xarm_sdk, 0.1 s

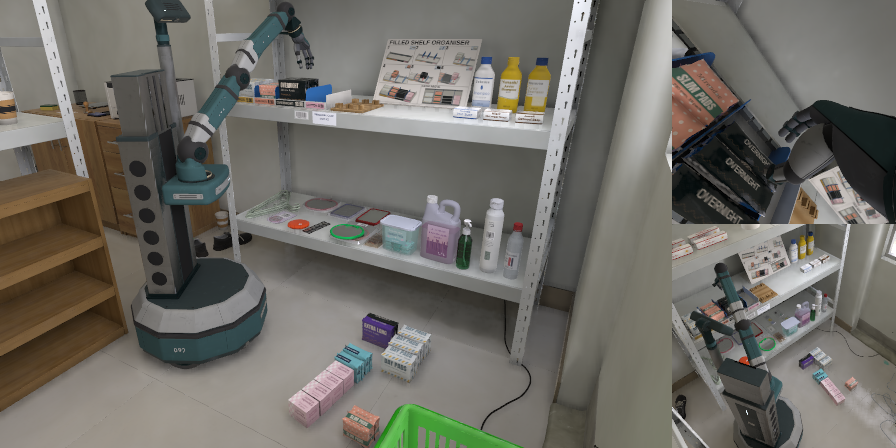R 452 447 1102, 13 -17 -98, 42 90 -10, 50, tips 15 14 124, 21 79 125, 4 79 125. Base. Camera 683 -1653 1253, -4 92 -40, 100 4 -1
arm.set_servo_cartesian([452.1, 446.6, 1101.8, -174.2, 11.1, 156.0])
arm.set_gripper_position(440)
arm.move_thumb(15.0, 14.4, 124.2)
arm.move_index(21.3, 78.8, 125.1)
arm.move_middle(4.2, 79.3, 125.3)
base.move(0.0, 0.0, 0.0)

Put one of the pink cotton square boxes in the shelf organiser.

arm.set_servo_cartesian([452.2, 446.5, 1101.4, -174.1, 11.1, 156.0])
arm.set_gripper_position(442)
arm.move_thumb(15.2, 14.6, 124.2)
arm.move_index(21.3, 79.0, 125.1)
arm.move_middle(4.3, 79.0, 125.3)
base.move(-0.1, 0.0, 0.0)
